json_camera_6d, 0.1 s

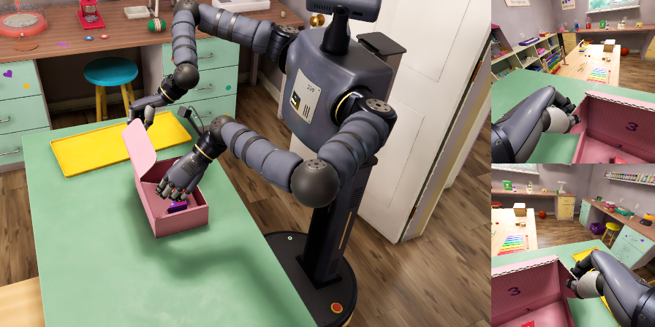R -311 -82 1315, -22 96 20, -96 -24 12, 0, tips 18 42 124, 21 57 127, 4 50 124, -12 44 119, -27 49 109. L -208 66 1156, -52 52 68, 42 -54 73, 0, tips 18 -44 124, 20 -58 127, 4 -51 124, -11 -43 120, -27 -50 110. Base. Camera 1853, 7 -76 -64
{"right": {"position": [-0.311, -0.082, 1.315], "rotation": [-0.166, 0.165, -0.972, -0.962, -0.243, 0.123], "gripper": 0.000, "thumb": [0.018, 0.042, 0.124], "index": [0.021, 0.057, 0.127], "middle": [0.004, 0.050, 0.124], "ring": [-0.012, 0.044, 0.119], "little": [-0.027, 0.049, 0.109]}, "left": {"position": [-0.208, 0.066, 1.156], "rotation": [-0.744, -0.665, -0.061, 0.419, -0.536, 0.733], "gripper": 0.000, "thumb": [0.018, -0.044, 0.124], "index": [0.020, -0.058, 0.127], "middle": [0.004, -0.051, 0.124], "ring": [-0.011, -0.043, 0.120], "little": [-0.027, -0.050, 0.110]}, "base": [0.000, 0.000, 0.000]}

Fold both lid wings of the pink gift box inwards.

{"right": {"position": [-0.304, -0.080, 1.315], "rotation": [-0.124, 0.168, -0.978, -0.975, -0.205, 0.088], "gripper": 0.000, "thumb": [0.017, 0.046, 0.122], "index": [0.020, 0.054, 0.126], "middle": [0.004, 0.050, 0.123], "ring": [-0.012, 0.044, 0.119], "little": [-0.027, 0.049, 0.109]}, "left": {"position": [-0.204, 0.063, 1.162], "rotation": [-0.722, -0.690, -0.037, 0.467, -0.527, 0.711], "gripper": 0.000, "thumb": [0.017, -0.047, 0.123], "index": [0.020, -0.055, 0.126], "middle": [0.004, -0.051, 0.124], "ring": [-0.011, -0.044, 0.120], "little": [-0.027, -0.050, 0.110]}, "base": [0.000, 0.000, 0.000]}
